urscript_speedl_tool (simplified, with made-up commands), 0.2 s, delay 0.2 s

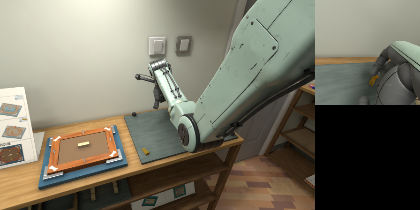R 34 480 779, -3 100 -7, 34 8 94, 29, tips 22 23 129, 22 89 130, 8 52 90, -13 48 80. Base. Camera 588, 3 52 85, 100 -5 0

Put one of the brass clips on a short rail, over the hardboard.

speedl(in_tool([-0.076, 0.116, 0.129, -0.08, 0.03, 0.25]), a=5)
rq_move(191)
set_thumb([0.000, 0.000, 0.000])
set_index([0.000, 0.000, 0.000])
set_middle([0.000, 0.000, 0.000])
set_ring([0.000, 0.000, 0.000])
set_base([0.000, 0.000, 0.00])
